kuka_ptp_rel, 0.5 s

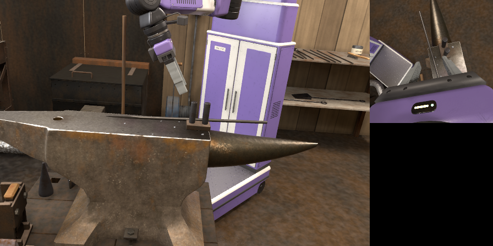R joints -76 82 90 86 -65 -112 38, 690 425 449, -34 33 -88, 69 72 0, 67. Torso joints 380. Camera 1385 1080 713, -69 -62 -37, -69 72 8

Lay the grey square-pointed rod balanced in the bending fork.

PTP_REL {A1 0.62, A2 -0.52, A3 -0.57, A4 -1.10, A5 -0.47, A6 -1.08, A7 -2.66}
